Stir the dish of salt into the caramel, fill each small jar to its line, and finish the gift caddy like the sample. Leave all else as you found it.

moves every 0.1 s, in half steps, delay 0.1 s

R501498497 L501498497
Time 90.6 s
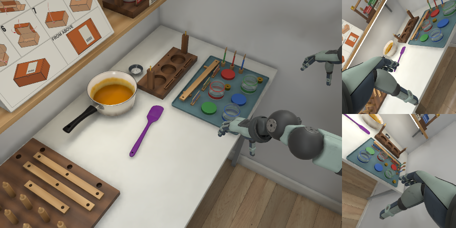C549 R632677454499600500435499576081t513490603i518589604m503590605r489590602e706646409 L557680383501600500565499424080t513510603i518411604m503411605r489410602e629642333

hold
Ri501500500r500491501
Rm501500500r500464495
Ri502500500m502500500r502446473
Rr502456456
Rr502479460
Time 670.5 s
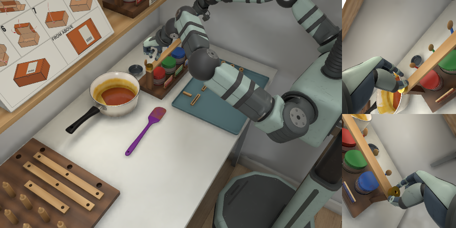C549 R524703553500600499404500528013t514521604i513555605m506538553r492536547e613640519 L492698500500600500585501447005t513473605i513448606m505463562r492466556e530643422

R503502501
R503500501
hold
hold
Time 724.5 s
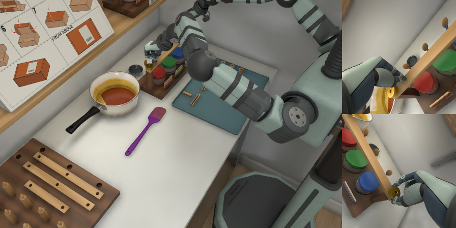C549 R524704552500600499404500528009t504523605i521553606m506537558r492534553e613640519 L493705503499600501584501446000t507457602i515464603m505464562r492466555e530646425

Rt511509498i495492498
Ri496491498
Rt504499500i496501500
Rt502496500i498504500
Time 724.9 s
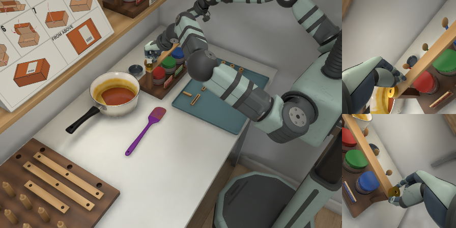C549 R524704552500600499404500528013t511521605i514555606m506537558r492534553e613640519 L493705503499600501584501446000t507457602i515464603m505464562r492466555e530646425

Ri500505499
Rt496497500i504503500
Rt490501500i510500500
Rt486505499i514495500
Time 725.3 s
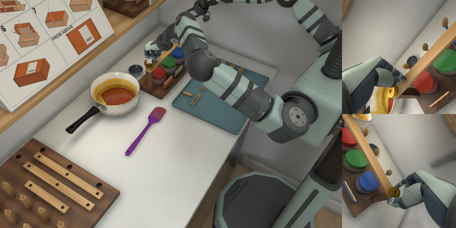C549 R524704552500600499404500528019t510517605i515560606m506537558r492534553e613640519 L493705503499600501584501446000t507457602i515464603m505464562r492466555e530646425

Rt487507499i512493500
Rt494508499i506492499
Rt502509500i498491499
Rt508511500i494489498
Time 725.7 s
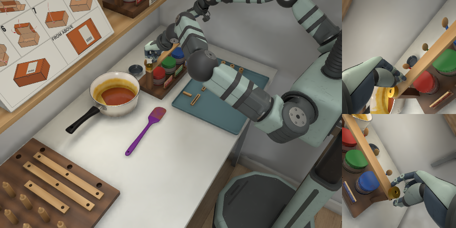C549 R524704552500600499404500528008t497524604i528552605m506537558r492534553e613640519 L493705503499600501584501446000t507457602i515464603m505464562r492466555e530646425

Rt509507500
Rt508506500i495493498
Rt509505499i495493497
Rt509505499i494494497
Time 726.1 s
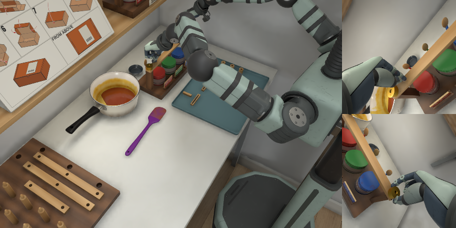C549 R524704552500600499404500528005t500526605i525550606m506537558r492534553e613640519 L493705503499600501584501446000t507457602i515464603m505464562r492466555e530646425

Rt511506499i494494497
Rt511506499i493494497
Rt511507498i493493497
Rt511509498
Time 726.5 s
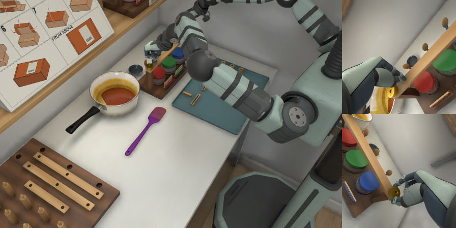C549 R524704552500600499404500528010t505522605i519554606m506537558r492534553e613640519 L493705503499600501584501446000t507457602i515464603m505464562r492466555e530646425

Ri496491497
Rt505500500i497500500
Rt503497500i498503500
Rt502496499i500505500
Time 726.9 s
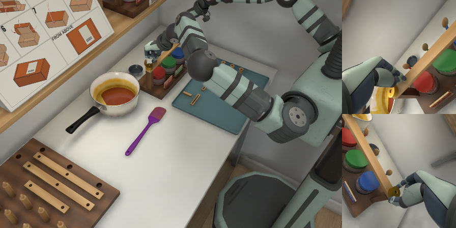C549 R524704552500600499404500528014t511520605i513556606m506537558r492534553e613640519 L493705503499600501584501446000t507457602i515464603m505464562r492466555e530646425

Rt498497500i502504500
Rt492499500i507501500
Rt487503500i513496500
Rt486507500i514493500
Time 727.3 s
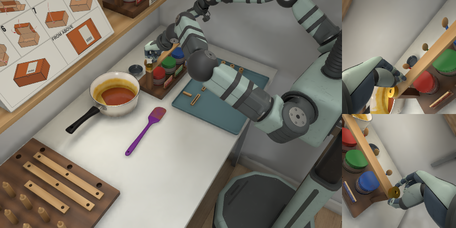C549 R524704552500600499404500528019t508517605i517560606m506537558r492534553e613640519 L493705503499600501584501446000t507457602i515464603m505464562r492466555e530646425

Rt491508500i508492500
Rt499509500i500492499
Rt506511500i495490498
Rt509511499i494490497
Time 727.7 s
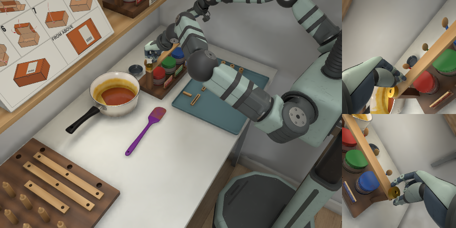C549 R524704552500600499404500528006t498525605i527551606m506537558r492534553e613640519 L493705503499600501584501446000t507457602i515464603m505464562r492466555e530646425

Rt509506500i495493498
hold
Rt509505499i494493497
Rt510505498i494494497
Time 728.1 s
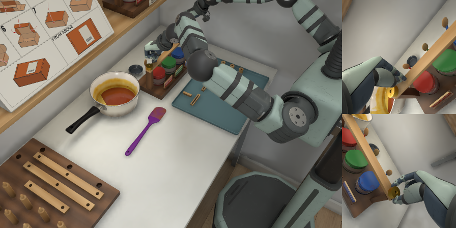C549 R524704552500600499404500528005t500526605i524551606m506537558r492534553e613640519 L493705503499600501584501446000t507458602i515464603m505464562r492466555e530646425

Rt511506498i494494497
Rt511507498i494493497
Rt511508498i494492497
Rt510509498
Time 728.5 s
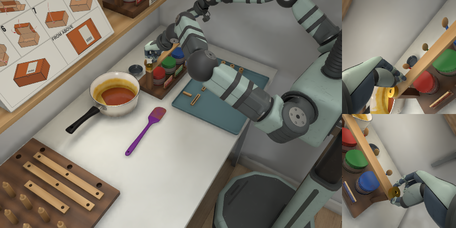C549 R524704552500600499404500528010t505522605i519554606m506537558r492534553e613640519 L493705503499600501584501446000t507458602i515464603m505464562r492466555e530646425

Ri497491498
Rt503499500i497502500
Rt502496500i499505500
Rt500496500
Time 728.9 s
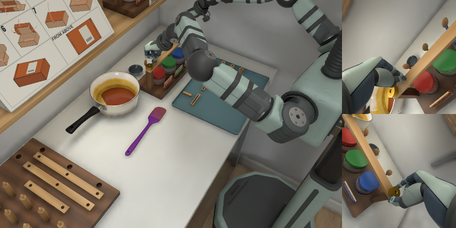C549 R524704552500600499404500528014t512520605i513556606m506537558r492534553e613640519 L493705503499600501584501446000t507458602i515464603m505464562r492466555e530646425

Rt495498500i505502500
Rt489501500i511498500
Rt485506500i514495500
Rt489508500i511493500
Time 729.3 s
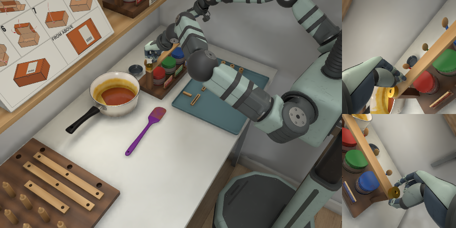C549 R524704552500600499404500528018t505517605i520558606m506537558r492534553e613640519 L493705503499600501584501446000t507458602i515464603m505464562r492466555e530646425

Rt496509499i504492499
Rt504510499i497490498
Rt508511499i494489497
Rt509506500i494492498
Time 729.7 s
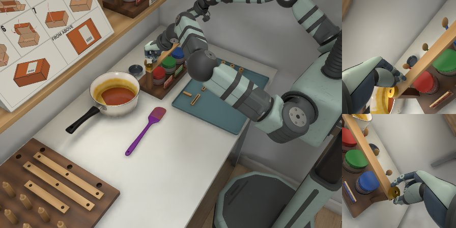C549 R524704552500600499404500528005t498526605i527550605m506537558r492534553e613640519 L493705503499600501584501446000t507458602i515464603m505464562r492466555e530646425

Ri495493498
Rt509505500i495494498
Rt509505499i494494497
Rt511506498i494494497
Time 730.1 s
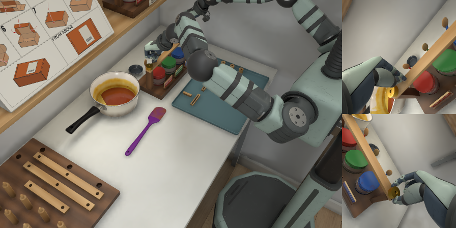C549 R524704552500600499404500528006t501525605i524551606m506537558r492534553e613640519 L493705503499600501584501446000t507458602i515464603m505464562r492466555e530646425

Rt511506498i493493497
Rt511508498i494493497
Rt511509498i495492498
Ri496491498
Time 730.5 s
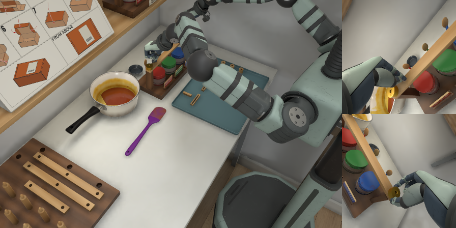C549 R524704552500600499404500528012t507521605i517554605m506537558r492534553e613640519 L493705503499600501584501446000t507458602i515464603m505464562r492466555e530646425

Rt505500500i497501500
Rt502497500i498503500
Rt501496500i499505500
Rt497497500i503503500
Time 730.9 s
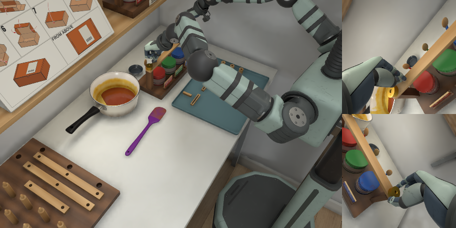C549 R524704552500600499404500528016t512519605i513557606m506537558r492534553e613640519 L493705503499600501584501446000t507458602i515464603m505464562r492466555e530646425

Rt491500500i509500500
Rt486504500i513496500
Rt487507500i513493500
Rt493508499i507493499
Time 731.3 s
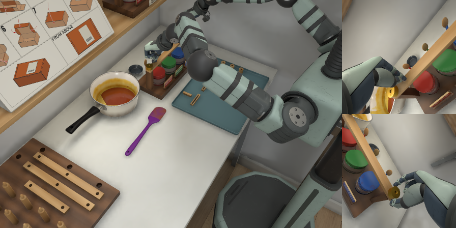C549 R524704552500600499404500528016t502519605i523557606m506537558r492534553e613640519 L493705503499600501584501446000t507458602i515464603m505464562r492466555e530646425

Rt501510499i500491498
Rt507511499i494489497
Rt508510500i494490498
Rt509505500i495493498
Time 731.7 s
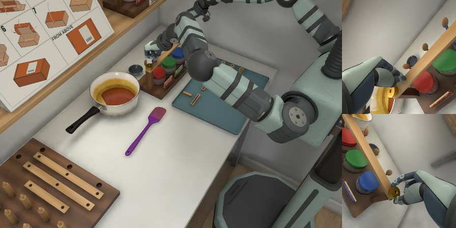C549 R524704552500600499404500528004t499527605i526550605m506537558r492534553e613640519 L493705503499600501584501446000t507458602i515464603m505464562r492466555e530646425

Ri495493498
Rt509505499i494494497
Rt511505499i494494497
Rt511506498i493494497
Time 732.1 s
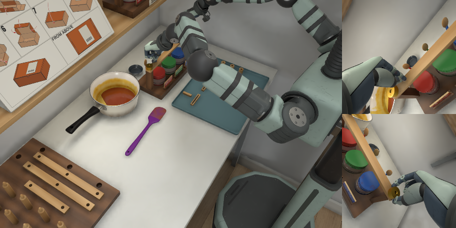C549 R524704552500600499404500528007t501525605i523551606m506537558r492534553e613640519 L493705503499600501584501446000t507458602i515464603m505464562r492466555e530646425

Rt512507498i494493497
Rt511508498i494492498
Rt510510498
hold
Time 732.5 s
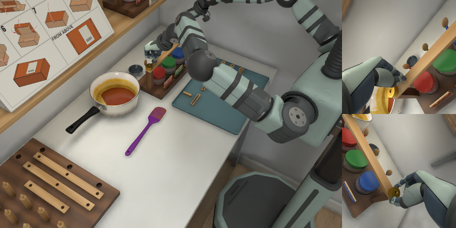C549 R524704552500600499404500528012t509521605i515555606m506537558r492534553e613640519 L493705503499600501584501446000t507458602i515464603m505464562r492466555e530646425

Rt503498500i498502500
Rt502495500i499505500
Rt499496499i500505499
Rt493498500i506502500
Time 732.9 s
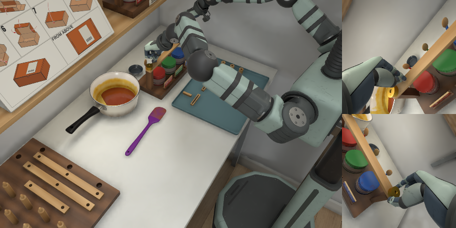C549 R524704552500600499404500528016t513519605i513557606m506537558r492534553e613640519 L493705503499600501584501446000t507458602i515464603m505464562r492466555e530646425

Rt488503500i512498500
Rt485506500i514494500
Rt490508500i510492500
Rt497509500i502492499
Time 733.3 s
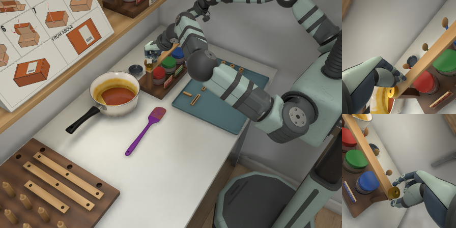C549 R524704552500600499404500528016t502519605i524557606m506537558r492534553e613640519 L493705503499600501584501446000t507458602i515464603m505464562r492466555e530646425

Rt505511499i496490498
Rt508511499i493489497
Rt509506500i495492498
Rt509505500i495493498
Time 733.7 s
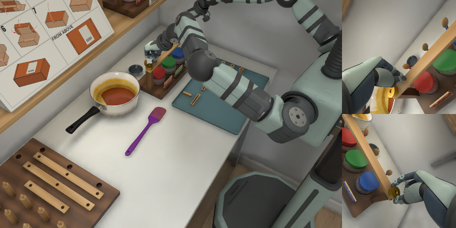C549 R524704552500600499404500528004t499527605i525550605m506537558r492534553e613640519 L493705503499600501584501446000t507458602i515464603m505464562r492466555e530646425

Ri495494498
Rt510505499i494494497
Rt511506498i494494497
Rt511507498i493493497
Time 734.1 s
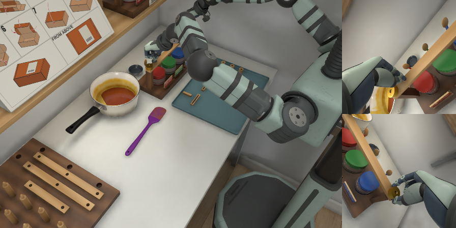C549 R524704552500600499404500528007t501525605i523551606m506537558r492534553e613640519 L493705503499600501584501446000t507458602i515464603m505464562r492466555e530646425

Rt511508498i494493497
Rt510509498i494492498
Rt509510497
Rt504499500i497501500
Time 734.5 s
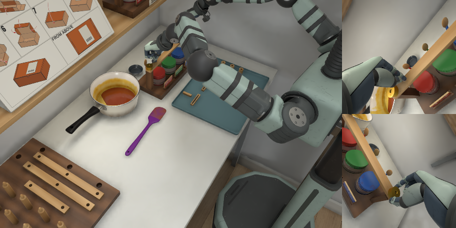C549 R524704552500600499404500528013t510521605i514555606m506537558r492534553e613640519 L493705503499600501584501446000t507458602i515464603m505464562r492466555e530646425

Rt502496500i499504500
Rt500496500i500505500
Rt496497500i504503500
Rt490501500i510499500
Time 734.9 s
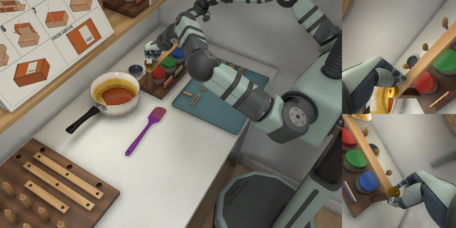C549 R524704552500600499404500528018t512517605i513559606m506537558r492534553e613640519 L493705503499600501584501446000t507458602i515464603m505464562r492466555e530646425

Rt486505500i514495500
Rt487507499i512493499
Rt495508499i506492499
Rt502510500i498491499
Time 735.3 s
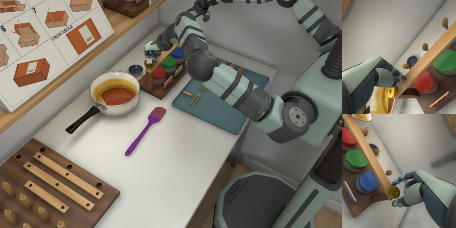C549 R524704552500600499404500528012t497521605i527554606m506537558r492534553e613640519 L493705503499600501584501446000t507458602i515464603m505464562r492466555e530646425

Rt508511500i494489498
Rt509507500i494492498
Rt509506500
Rt509505499i495493497
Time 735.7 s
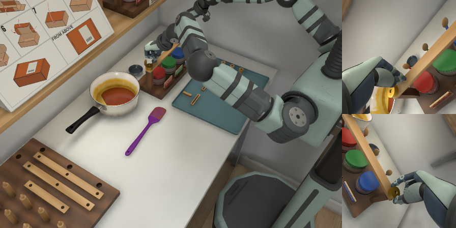C549 R524704552500600499404500528004t500526605i525550606m506537558r492534553e613640519 L493705503499600501584501446000t507458602i515464603m505464562r492466555e530646425

Rt509505499i494494497
Rt510506498i493494497
R502500499t511506498i493494497
Rt511508498i494493497
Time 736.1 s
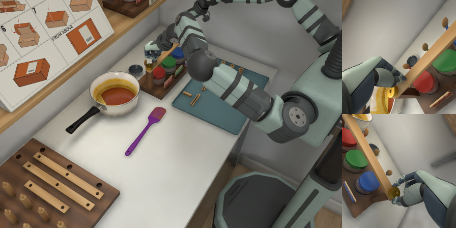C549 R524704552500600499404500528009t503523605i520553606m506537558r492534553e613640519 L493705503499600501584501446000t507458602i515464603m505464562r492466555e530646425

Rt510509498i495492497
Rt509510498
Rt505500500i497501500
Rt503498500i498503500
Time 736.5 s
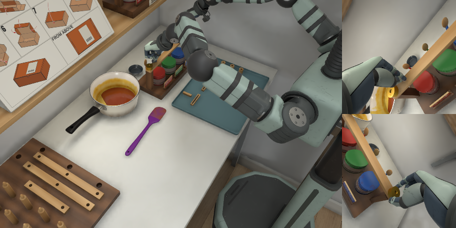C549 R524704552500600499404500528013t510520605i514555605m506537558r492534553e613640519 L493705503499600501584501446000t507458602i515464603m505464562r492466555e530646425

Rt502496499i499505500
Rt499497500i502504500
Rt493499500i508501500
Rt487503500i513496500
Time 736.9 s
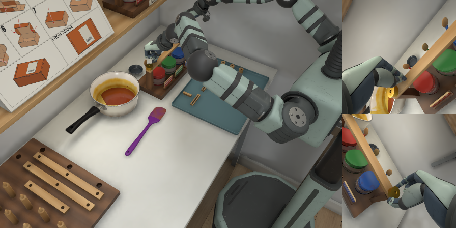C549 R524704552500600499404500528019t512517605i514560606m506537558r492534553e613640519 L493705503499600501584501446000t507458602i515464603m505464562r492466555e530646425

Rt485507500i513493500
Rt491508500i508493500
Rt499510500i501492499
Rt506511499i495490498
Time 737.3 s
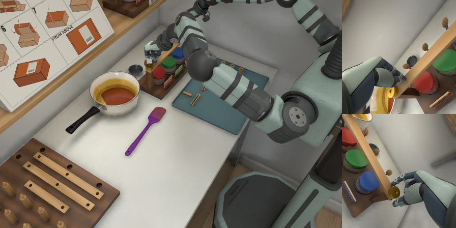C549 R524704552500600499404500528010t497523605i528553606m506537558r492534553e613640519 L493705503499600501584501446000t507458602i515464603m505464562r492466555e530646425

Rt508511499i493489497
Rt509506500i495492498
Rt509505500i495493498
Rt510505499
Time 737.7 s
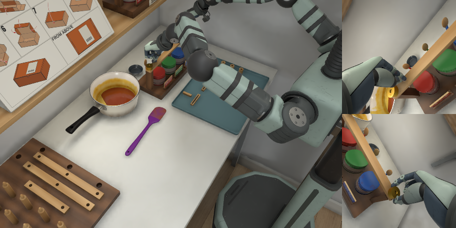C549 R524704552500600499404500528005t500526605i525550606m506537558r492534553e613640519 L493705503499600501584501446000t507458602i515464603m505464562r492466555e530646425

Rt510505499i494494497
Rt511506498i494494497
Rt511507498i493494497
Rt511508498i494493497
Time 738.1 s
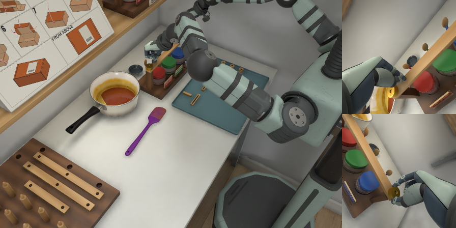C549 R524704552500600499404500528010t504523605i521553606m506537558r492534553e613640519 L493705503499600501584501446000t507458602i515464603m505464562r492466555e530646425

Rt510509498i494492498
hold
Rt504499500i497502500
Rt502496500i499505500
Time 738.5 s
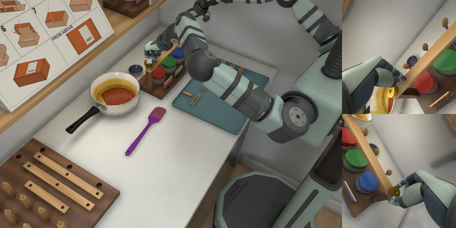C549 R524704552500600499404500528013t512520605i513555606m506537558r492534553e613640519 L493705503499600501584501446000t507458602i515464603m505464562r492466555e530646425

Rt500496500i501505500
R501500497t495498500i506503500
Rt489501500i511498500
Rt485506500i513494500
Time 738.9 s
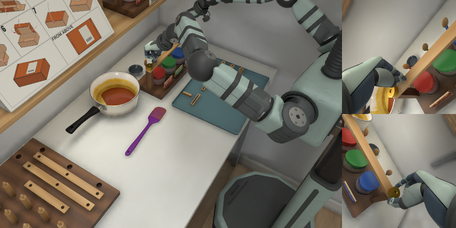C549 R524704552500600499404500528019t510517605i516560606m506537558r492534553e613640519 L493705503499600501584501446000t507458602i515464603m505464562r492466555e530646425

Rt488508499i510492499
Rt496509499i504492499
Rt504510499i498491498
Rt508511500i494490498
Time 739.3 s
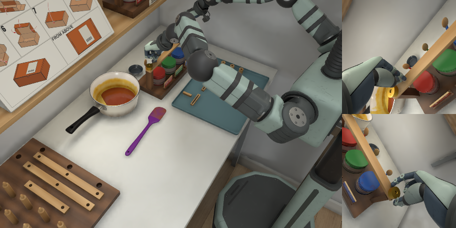C549 R524704552500600499404500528007t497525605i527551605m506537558r492534553e613640519 L493705503499600501584501446000t507458602i515464603m505464562r492466555e530646425

Rt509506500
Ri495493498
Rt509506500i495494498
Rt510506499i494494497
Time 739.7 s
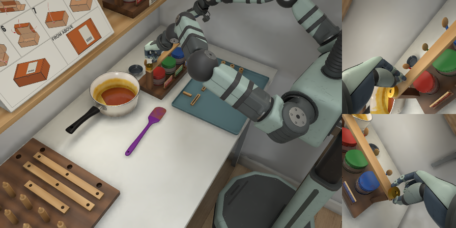C549 R524704552500600499404500528005t500526605i525550606m506537558r492534553e613640519 L493705503499600501584501446000t507458602i515464603m505464562r492466555e530646425

Rt511506498i494494497
Rt511507498i493494497
Rt512508498i494493497
Rt511509498i494492497
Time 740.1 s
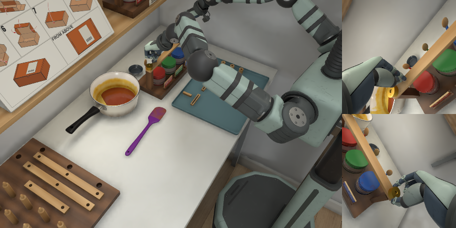C549 R524704552500600499404500528010t504523605i520553606m506537558r492534553e613640519 L493705503499600501584501446000t507458602i515464603m505464562r492466555e530646425

hold
Rt505500500i497501500
Rt503497499i499504500
Rt501496499i499505500
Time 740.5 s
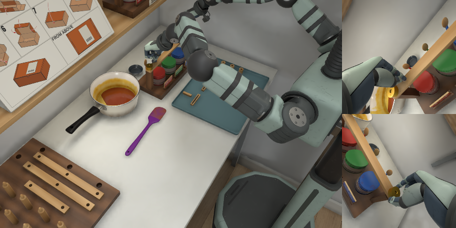C549 R524704552500600499404500528014t512520605i513556605m506537558r492534553e613640519 L493705503499600501584501446000t507458602i515464603m505464562r492466555e530646425

Rt497497500i503503500
Rt491500500i509500500
Rt486504500i513496500
Rt487507500i513493500
